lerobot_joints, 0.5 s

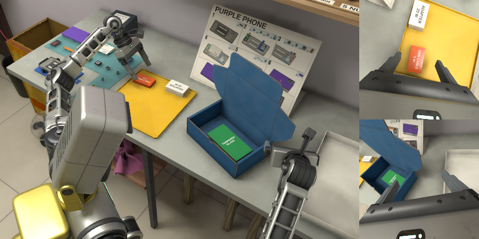R joints 95 42 -63 76 -80 66 -15, 614 -159 167, 54 63 -56, 75 -66 0, 110. L joints 84 78 -54 71 -72 102 -57, 439 479 69, 29 -45 -85, -85 -53 0, 89. Torso joints 178. Base. Camera 25 -558 973, 34 59 -73, 87 -49 1
{"right_j1.pos": 94.6, "right_j2.pos": 42.2, "right_j3.pos": -62.7, "right_j4.pos": 75.6, "right_j5.pos": -80.1, "right_j6.pos": 66.0, "right_j7.pos": -15.1, "right_grip.pos": 100, "left_j1.pos": 84.0, "left_j2.pos": 77.8, "left_j3.pos": -54.1, "left_j4.pos": 71.4, "left_j5.pos": -71.7, "left_j6.pos": 102.3, "left_j7.pos": -56.8, "left_grip.pos": 81, "t1.pos": 178.2, "forward.pos": 0.0, "left.pos": 0.0, "turn_left.pos": 0.0}

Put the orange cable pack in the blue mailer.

{"right_j1.pos": 94.6, "right_j2.pos": 42.2, "right_j3.pos": -62.7, "right_j4.pos": 75.6, "right_j5.pos": -80.1, "right_j6.pos": 66.0, "right_j7.pos": -15.0, "right_grip.pos": 100, "left_j1.pos": 82.1, "left_j2.pos": 78.9, "left_j3.pos": -54.7, "left_j4.pos": 71.1, "left_j5.pos": -71.4, "left_j6.pos": 100.8, "left_j7.pos": -58.8, "left_grip.pos": 81, "t1.pos": 178.2, "forward.pos": 0.0, "left.pos": 0.0, "turn_left.pos": 0.0}
